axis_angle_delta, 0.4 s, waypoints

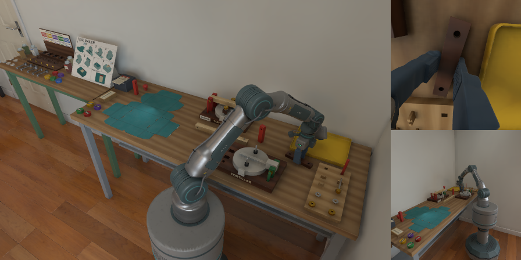R 578 -267 14, 0 0 -100, 100 -9 0, 27. Base. Camera -508 -497 987, 60 50 -62, 63 -78 -2

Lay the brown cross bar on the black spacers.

position: -0.3 0.1 1.5; rotation: 0.04 0.04 1.00 1.0; gripper: 0.0
base: 0.0 0.0 0.0
